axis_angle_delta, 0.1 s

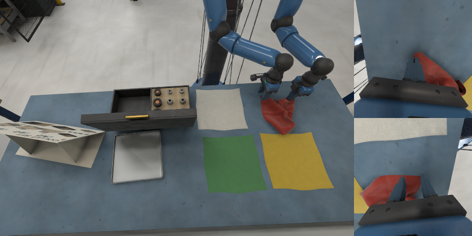R 423 110 59, 2 5 -100, -100 0 -2, 40. L 436 277 31, 0 0 -100, 100 1 0, 2. Base. Camera 896 -363 788, -46 0 -89, 8 100 -4

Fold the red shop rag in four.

right position: -0.5 2.0 -2.2; rotation: -0.79 0.61 0.00 1.0
left position: 0.0 0.0 0.0; gripper: 0.3
base: 0.0 0.0 0.0
